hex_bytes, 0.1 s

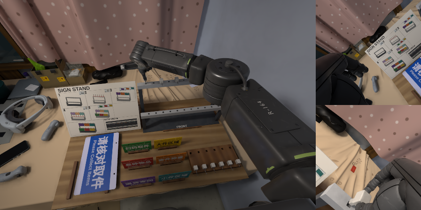R -64 452 559, 11 99 1, -14 1 99, 7, tips 13 25 105, 13 53 106, 6 37 53, -9 35 47, -18 35 43. L -409 240 80, 0 100 0, 14 0 -99, 81, tips 13 10 103, 18 -89 104, 3 -90 105, -11 -90 102, -24 -88 86. Base. Head -8 50. Camera 821, 0 77 64, 100 0 0

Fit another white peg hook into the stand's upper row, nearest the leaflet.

800800800800800800FFF8008008008008008008008008008008008008008008008028047FE800800800000800800800800800800800800800800800800800800800800800800800800
